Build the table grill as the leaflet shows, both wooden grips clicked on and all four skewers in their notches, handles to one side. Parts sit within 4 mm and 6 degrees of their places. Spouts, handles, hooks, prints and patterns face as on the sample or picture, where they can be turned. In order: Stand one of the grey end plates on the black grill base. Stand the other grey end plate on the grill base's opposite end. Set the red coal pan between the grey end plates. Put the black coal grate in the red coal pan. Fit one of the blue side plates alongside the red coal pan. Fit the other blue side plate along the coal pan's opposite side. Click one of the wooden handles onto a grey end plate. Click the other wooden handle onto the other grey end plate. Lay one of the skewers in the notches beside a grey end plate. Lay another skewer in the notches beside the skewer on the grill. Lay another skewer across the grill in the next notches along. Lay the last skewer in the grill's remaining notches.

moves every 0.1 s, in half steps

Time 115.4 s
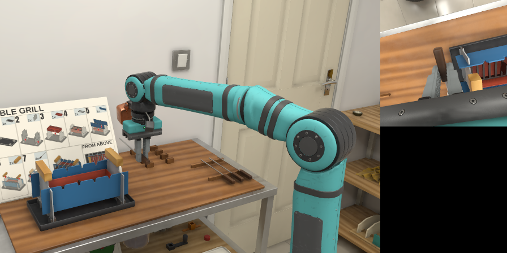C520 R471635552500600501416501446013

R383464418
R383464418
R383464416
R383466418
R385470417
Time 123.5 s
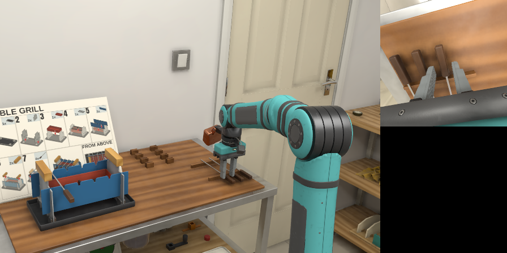C520 R546673605500600500415500447031

R500526498
hold
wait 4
R499498496
R497498496
hold
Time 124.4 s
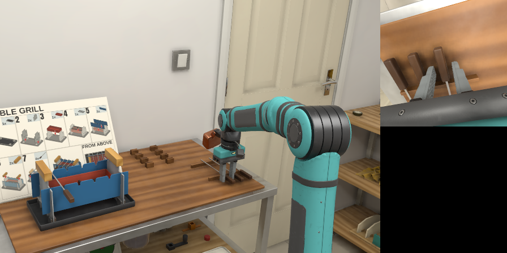C520 R546675604500600500415500447031

hold
hold
R500498498500500500469
hold
hold
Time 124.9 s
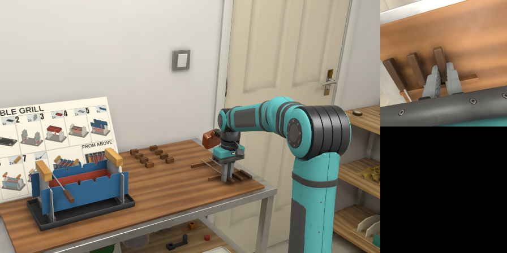C520 R546676604500600500415500447013

hold
R500494498
R499476496
R494452493
R478424482
R456408466
